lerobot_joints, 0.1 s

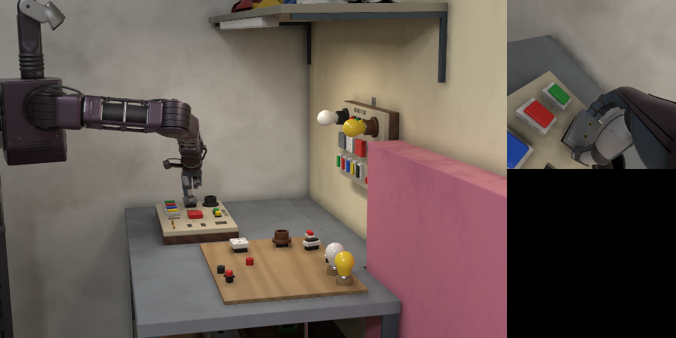R joints 86 19 -113 86 93 -28 -15, 504 69 65, 8 -1 -100, 20 98 0, 46, tips 13 9 105, 20 67 106, 5 68 105, -9 36 47, -18 35 43. Torso joints 715. Base. Camera -164 -2043 564, 38 91 -18, 92 -39 -2
{"j1.pos": 85.9, "j2.pos": 18.6, "j3.pos": -113.0, "j4.pos": 85.9, "j5.pos": 92.8, "j6.pos": -28.3, "j7.pos": -15.0, "grip.pos": 57, "thumb_x.pos": 12.7, "thumb_y.pos": 9.0, "thumb_z.pos": 104.5, "index_x.pos": 19.7, "index_y.pos": 67.1, "index_z.pos": 105.6, "middle_x.pos": 5.5, "middle_y.pos": 67.6, "middle_z.pos": 105.2, "ring_x.pos": -8.8, "ring_y.pos": 35.8, "ring_z.pos": 46.9, "little_x.pos": -18.2, "little_y.pos": 34.7, "little_z.pos": 42.9, "t1.pos": 714.9, "forward.pos": 0.0, "left.pos": 0.0, "turn_left.pos": 0.0}

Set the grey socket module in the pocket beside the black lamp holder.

{"j1.pos": 85.7, "j2.pos": 18.6, "j3.pos": -112.9, "j4.pos": 85.8, "j5.pos": 92.8, "j6.pos": -28.3, "j7.pos": -15.1, "grip.pos": 38, "thumb_x.pos": 13.5, "thumb_y.pos": 19.6, "thumb_z.pos": 103.5, "index_x.pos": 19.0, "index_y.pos": 60.4, "index_z.pos": 105.0, "middle_x.pos": 5.4, "middle_y.pos": 62.8, "middle_z.pos": 104.3, "ring_x.pos": -8.9, "ring_y.pos": 36.0, "ring_z.pos": 46.6, "little_x.pos": -17.9, "little_y.pos": 34.7, "little_z.pos": 42.8, "t1.pos": 714.9, "forward.pos": 0.0, "left.pos": -0.2, "turn_left.pos": 0.0}
